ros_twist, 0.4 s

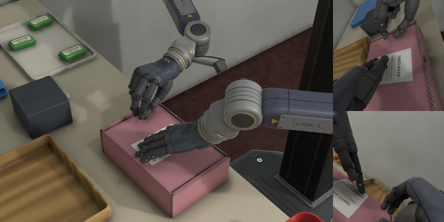R 515 -79 95, 65 17 -74, 72 17 67, 12, tips 15 34 124, 23 61 126, 6 61 125, -10 40 66, -22 39 60. L 518 84 69, -2 4 -100, -49 87 5, 30, tips 55 -104 74, 27 -145 96, 12 -153 103, -18 -145 97, -40 -123 85. Base. Camera 979 613 846, -45 -59 -67, -79 61 0

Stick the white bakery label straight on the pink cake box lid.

right_twist: {linear: {x: -0.001, y: 0.001, z: 0.000}, angular: {x: 0.00, y: 0.00, z: 0.00}}
right_gripper: {position: 0.023}
right_thumb: {thumb_x: -0.001, thumb_y: -0.006, thumb_z: 0.000}
right_index: {index_x: 0.000, index_y: 0.000, index_z: 0.000}
right_middle: {middle_x: 0.000, middle_y: 0.000, middle_z: 0.000}
right_ring: {ring_x: 0.000, ring_y: 0.000, ring_z: 0.000}
right_little: {little_x: 0.000, little_y: 0.000, little_z: 0.000}
left_twist: {linear: {x: -0.081, y: 0.068, z: -0.007}, angular: {x: 0.00, y: 0.00, z: 0.00}}
left_gripper: {position: 0.027}
left_thumb: {thumb_x: 0.000, thumb_y: 0.000, thumb_z: 0.000}
left_index: {index_x: 0.000, index_y: 0.002, index_z: 0.002}
left_middle: {middle_x: -0.018, middle_y: 0.003, middle_z: 0.000}
left_ring: {ring_x: 0.000, ring_y: 0.000, ring_z: 0.000}
left_little: {little_x: 0.000, little_y: 0.000, little_z: 0.000}
cmd_vel: {linear: {x: 0.000, y: 0.000}, angular: {z: 0.000}}
